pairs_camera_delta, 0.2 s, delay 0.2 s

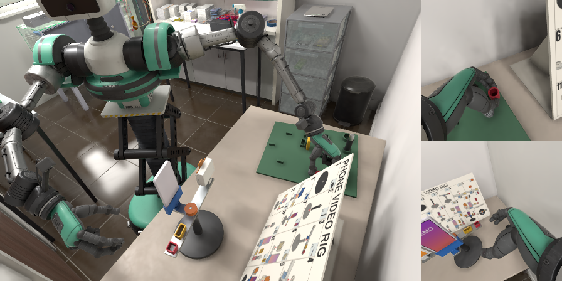R -227 205 574, 79 23 57, 33 62 -71, 72, tips 14 3 124, 24 90 126, 6 91 125, -10 40 66, -21 39 60. L 367 113 806, -13 92 37, -82 -31 48, 24, tips 15 -26 125, 24 -65 126, 6 -65 125, -10 -40 66, -22 -39 60. Base. Camera 721, -12 -73 -68

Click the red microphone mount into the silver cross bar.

R: position x=+0 y=+0 z=+0 thumb thumb_x=+0 thumb_y=+0 thumb_z=+0 index index_x=+0 index_y=+0 index_z=+0 middle middle_x=+0 middle_y=+0 middle_z=+0 ring ring_x=+0 ring_y=+0 ring_z=+0 little little_x=+1 little_y=+0 little_z=-1 | L: position x=-1 y=-6 z=-6 grip=-17 thumb thumb_x=+2 thumb_y=-14 thumb_z=-4 index index_x=-1 index_y=+5 index_z=-2 middle middle_x=+0 middle_y=+7 middle_z=-3 ring ring_x=+0 ring_y=+0 ring_z=-5 little little_x=+1 little_y=+0 little_z=-4 | base forward=+0 left=+0 turn_left=+0.0
